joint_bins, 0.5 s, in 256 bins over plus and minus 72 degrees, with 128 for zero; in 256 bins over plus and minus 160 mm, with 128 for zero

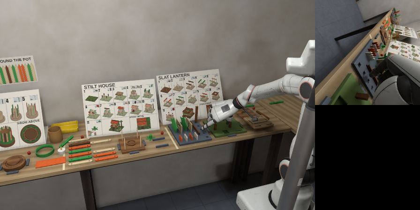R joints 2 -3 126 45 49 -155, 574 101 48, 55 -7 -83, 2 100 -7, 94, tips 21 -12 176, 21 145 177, 9 62 105, -14 57 94, -30 55 84. Torso joints 312. Base. Camera -592 793 871, 85 -25 -46, -29 -96 -1

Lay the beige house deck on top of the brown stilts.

130 121 124 114 130 153 176 128 128 128 128 128 128 128 128 128 128 128 128 128 128 128 128 128 128 128
